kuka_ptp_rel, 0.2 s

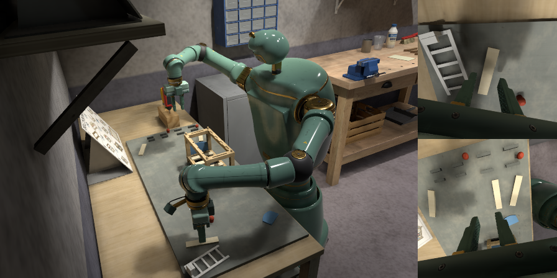R joints 148 62 -121 114 -104 110 102, 458 -313 198, 0 0 -100, -100 1 0, 28. L joints 97 42 -81 65 -133 112 -29, 634 346 59, 0 0 -100, -26 -97 0, 38. Torso joints 210. Base. Camera 852 991 763, -33 -81 -48, -91 41 -7

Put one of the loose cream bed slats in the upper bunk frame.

R: PTP_REL {A1 -0.03, A2 -0.05, A3 0.01, A4 -0.05, A5 0.02, A6 -0.02, A7 0.01}
L: PTP_REL {A1 -1.38, A2 -0.09, A3 0.35, A4 -0.26, A5 0.03, A6 -1.37, A7 0.98}
